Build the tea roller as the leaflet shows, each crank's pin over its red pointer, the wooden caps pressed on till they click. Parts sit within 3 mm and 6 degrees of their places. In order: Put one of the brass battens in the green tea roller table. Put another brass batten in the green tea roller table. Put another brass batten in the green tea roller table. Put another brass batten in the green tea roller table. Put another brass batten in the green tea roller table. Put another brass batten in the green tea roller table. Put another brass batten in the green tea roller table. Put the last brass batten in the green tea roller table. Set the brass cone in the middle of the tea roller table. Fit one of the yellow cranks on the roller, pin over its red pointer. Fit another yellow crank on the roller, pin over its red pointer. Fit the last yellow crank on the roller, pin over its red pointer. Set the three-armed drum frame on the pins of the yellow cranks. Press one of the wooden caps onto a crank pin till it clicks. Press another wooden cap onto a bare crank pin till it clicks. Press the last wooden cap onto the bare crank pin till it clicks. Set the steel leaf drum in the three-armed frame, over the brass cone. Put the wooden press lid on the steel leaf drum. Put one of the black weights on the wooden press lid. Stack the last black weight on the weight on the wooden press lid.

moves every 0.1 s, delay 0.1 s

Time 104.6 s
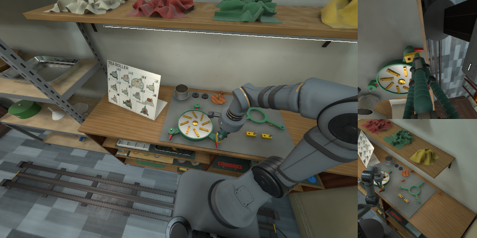C554 R557645326500600500537500407008e579540280

R500505501
R500505501
R500504501
R500503500
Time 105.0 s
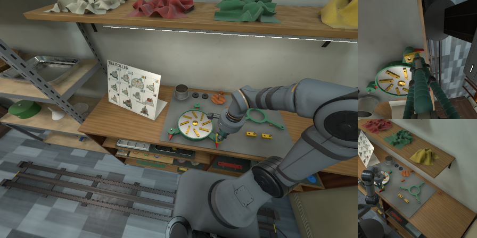C554 R557648326500600500537500407008e578540282

R500503500
hold
hold
R501501501500500500510
